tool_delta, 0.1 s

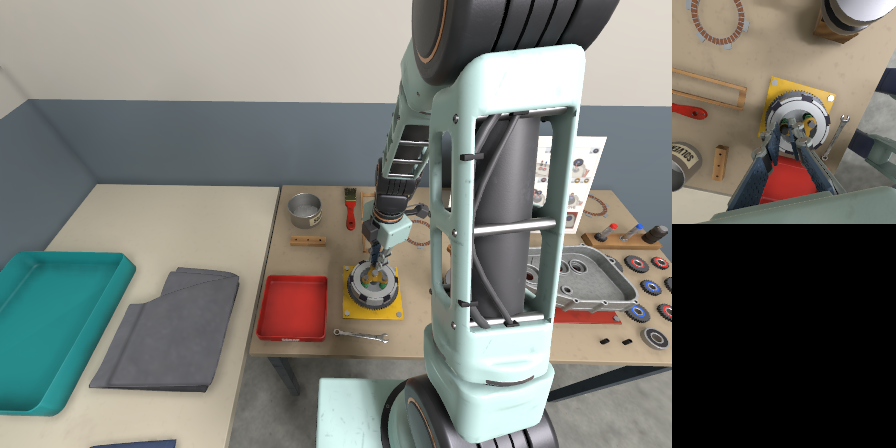R 106 632 401, 0 100 0, 49 0 -87, 16. Base. Camera 754, 0 77 63, 100 0 0

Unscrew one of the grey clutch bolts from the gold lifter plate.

R500499500500500486492 B500500500
